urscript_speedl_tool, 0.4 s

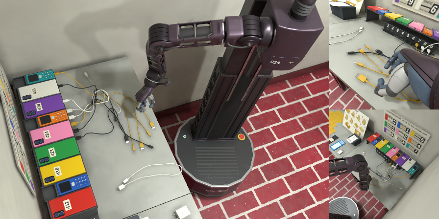R 92 1383 854, 24 91 -35, -82 0 -57, 16, tips 14 19 91, 14 59 91, 6 37 62, -8 33 55, -18 33 49. Base. Camera 1450, 11 84 53, 99 -12 0

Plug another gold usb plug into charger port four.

speedl(in_tool([0.035, -0.002, 0.057, -0.09, 0.00, 0.09]), a=5)
rq_move(216)
set_thumb([0.000, 0.006, -0.001])
set_index([0.000, -0.004, -0.001])
set_middle([0.000, 0.000, 0.000])
set_ring([0.000, 0.000, 0.000])
set_little([0.000, 0.000, 0.000])
set_base([0.000, 0.000, 0.000])
